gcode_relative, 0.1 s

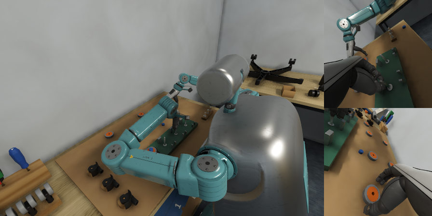R 611 -253 35, -1 0 -100, 53 85 0, 68, tips 15 5 125, 21 88 126, 4 89 125. L 446 -49 78, 0 0 -100, -39 92 0, 0, tips 15 -40 124, 22 -57 126, 4 -52 125. Base. Camera 79 534 630, 52 -67 -53, -81 -59 -4

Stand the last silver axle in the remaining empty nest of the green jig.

T1 G91 G1 X-0.1 Y0.0 Z-2.1
T2 G91 G1 X0.0 Y0.0 Z0.0 A0.0 B0.0 C0.0 S0.3
